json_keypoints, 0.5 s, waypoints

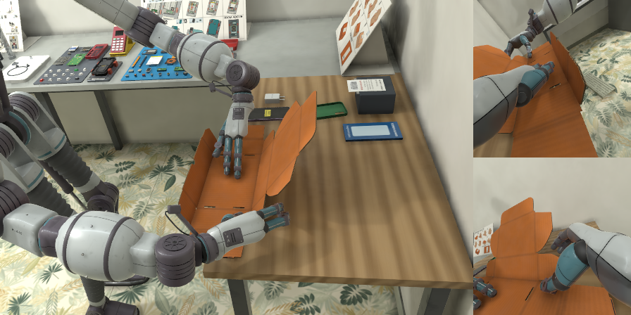R 674 -284 789, 26 82 -51, 95 -12 29, 85, tips 21 5 153, 30 111 155, 6 111 154. L 593 22 725, -6 -9 -99, 1 100 -9, 36, tips 72 -128 92, 37 -177 120, 6 -192 122. Base. Camera 748 -985 1531, -12 77 -62, 99 6 -11
{"right": {"points": [643.6, -382.5, 850.0, 624.3, -277.8, 773.4, 724.5, -290.2, 804.1], "thumb": [21.4, 5.2, 153.2], "index": [29.6, 110.9, 154.6], "middle": [5.7, 111.1, 154.3]}, "left": {"points": [600.0, 32.8, 844.6, 592.8, 49.9, 722.7, 592.5, -6.2, 727.9], "thumb": [72.2, -127.8, 91.6], "index": [37.4, -176.9, 119.5], "middle": [6.4, -192.3, 122.0]}, "base": [0.0, 0.0, 0.000]}

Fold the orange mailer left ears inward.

{"right": {"points": [631.7, -326.9, 847.7, 612.6, -222.3, 771.0, 712.8, -234.7, 801.8], "index": [29.6, 110.4, 154.6], "middle": [6.5, 111.2, 154.3]}, "left": {"points": [600.3, 30.3, 840.5, 592.4, 44.5, 719.8, 592.1, 3.1, 722.1], "thumb": [72.8, -128.2, 91.7], "index": [37.5, -176.7, 119.7], "middle": [5.4, -182.0, 133.6]}, "base": [0.1, 0.1, 0.000]}
